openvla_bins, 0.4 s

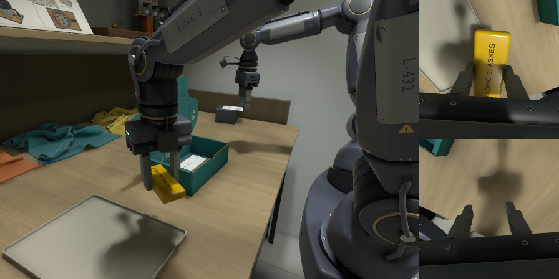R 127 -130 842, -4 93 36, -20 -36 91, 50. L -95 79 448, -4 93 36, 84 -16 52, 44. Base. Camera 363, 4 -93 -36

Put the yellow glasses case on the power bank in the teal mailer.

128 128 128 128 128 128 114 143 107 183 124 218 162 79 128 128 128
